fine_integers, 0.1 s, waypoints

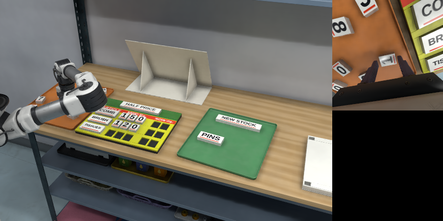R 584 177 917, 1 1 -100, 29 -96 -1, 54. Base. Camera 103 -1171 1801, 51 67 -55, 79 -61 -1
58402,17676,91655,-31009,-4574,-105,5404,0,0,0

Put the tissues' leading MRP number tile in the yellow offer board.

58480,17604,90717,-31015,-4623,-70,5404,7,25,1
